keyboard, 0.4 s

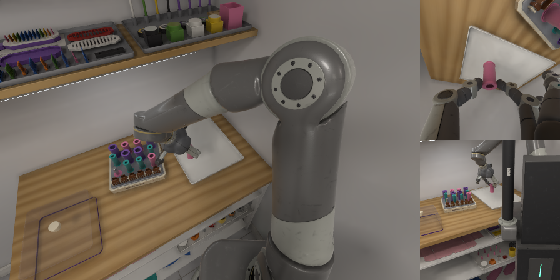R -86 609 489, 27 87 42, -77 -6 63, 26, tips 0 -27 176, 30 112 167, 0 23 178, -30 113 166. Base. Camera 778, 0 75 66, 100 0 0

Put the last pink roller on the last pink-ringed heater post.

> a95 r6 s13 q4 x15 ring 0 -3 2
